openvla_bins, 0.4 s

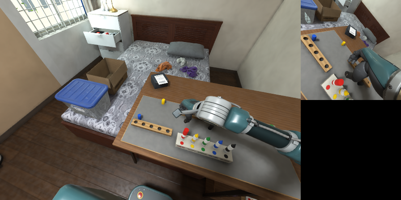R 164 79 549, 0 64 77, -8 -77 64, 33, tips 15 22 124, 23 70 125, 6 71 125, -10 41 61, -22 40 55. Base. Camera 1446, 0 -66 -75

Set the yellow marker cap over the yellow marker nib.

108 79 180 127 142 145 88 128 128 128 128 129 128 128 128 128 128 127 131 129 128 130 128 128 128
